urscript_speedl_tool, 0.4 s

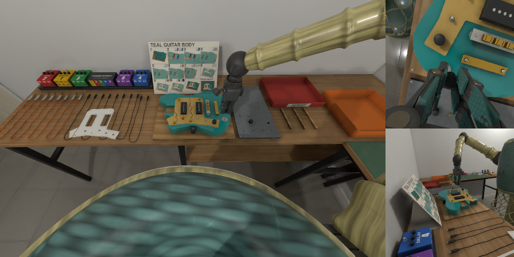R 164 505 473, 0 100 0, -2 0 100, 17. Base. Head 7 55. Camera 635, 0 82 57, 100 0 0

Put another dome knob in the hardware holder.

speedl(in_tool([-0.212, 0.008, 0.044, 0.00, 0.00, 0.00]), a=5)
rq_move(234)
set_base([0.000, 0.000, 0.000])
set_head([0.00, 0.00])
